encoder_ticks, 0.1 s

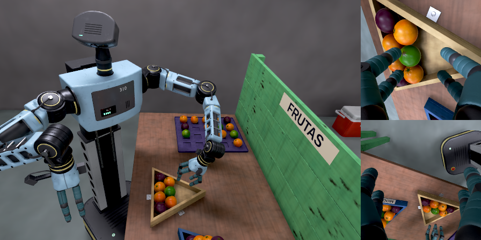R joints 66 70 -43 117 93 -115 -119, 402 -318 324, 0 0 -100, -96 29 0, 112, tips 19 -66 131, 19 66 131, -19 66 131, -19 -66 131. L joints 84 38 -106 81 -63 73 80, 457 135 110, -33 -32 -89, 63 63 -46, 51, tips 19 34 131, 19 -34 131, -19 -34 131, -19 33 131. Torso joints 754. Base. Camera 891 -398 928, -56 59 -58, 68 73 8
2794,2845,1561,3375,3108,742,693,112,19,-66,131,19,66,131,-19,66,131,-19,-66,131,3008,2481,841,2970,1331,2878,2955,51,19,34,131,19,-34,131,-19,-34,131,-19,33,131,754,0,0,2048

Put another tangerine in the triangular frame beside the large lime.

2794,2844,1560,3375,3108,741,693,112,19,-66,131,19,66,131,-19,66,131,-19,-66,131,3055,2579,813,3020,1296,2907,3033,53,19,34,131,19,-35,131,-19,-35,131,-19,34,131,754,0,0,2048
